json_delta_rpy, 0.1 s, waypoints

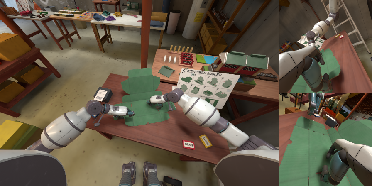R 511 -127 1, 1 3 -100, 39 92 3, 16, tips 25 33 132, 26 84 135, 9 55 93. L 388 94 70, 6 -29 -96, -16 94 -29, 23, tips 24 -28 134, 25 -88 135, 9 -54 93. Base. Head 0 54. Camera 119 0 744, 59 0 -81, 0 -100 0

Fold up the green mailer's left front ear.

{"right": {"position": {"x": -2.3, "y": 0.3, "z": -14.5}, "rotation": {"roll": -1.3, "pitch": 0.5, "yaw": -0.9}, "grip": 0.21, "thumb": {"thumb_x": -1.0, "thumb_y": -0.8, "thumb_z": 1.2}, "index": {"index_x": -3.0, "index_y": 16.2, "index_z": 7.9}, "middle": {"middle_x": 0.0, "middle_y": -0.1, "middle_z": -0.3}}, "left": {"position": {"x": -21.3, "y": 8.2, "z": -17.1}, "rotation": {"roll": -3.5, "pitch": 0.0, "yaw": -0.3}, "grip": 0.20, "thumb": {"thumb_x": 0.1, "thumb_y": 0.8, "thumb_z": 0.3}, "index": {"index_x": -0.2, "index_y": -0.7, "index_z": -0.1}, "middle": {"middle_x": 0.0, "middle_y": 0.0, "middle_z": 0.1}}, "base": {"forward": 0.0, "left": -0.1, "turn_left": 0.0}, "head": {"pan": -0.6, "tilt": 0.3}}
